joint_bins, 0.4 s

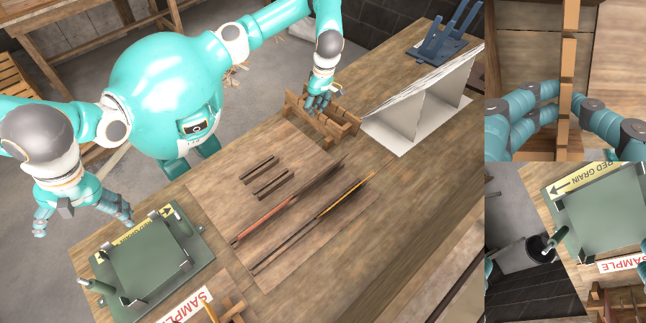R joints 34 138 12 103 -51 107 143, 349 -400 288, -11 -25 -96, 46 84 -28, 126, tips 0 -75 146, 12 74 147, -12 74 147. L joints 102 99 -64 127 -72 87 -44, 397 291 90, 1 -5 -100, -14 -99 5, 3, tips 0 9 145, 12 -11 147, -12 -11 146. Torso joints 392. Base. Camera 714 -305 742, -44 36 -82, 71 70 -7

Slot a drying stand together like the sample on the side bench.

127 128 128 128 128 128 128 255 128 128 128 128 128 128 128 128 128 126 127 127 127 126 126 128 0 128 128 128 128 128 128 128 128 128 128 128 128 128
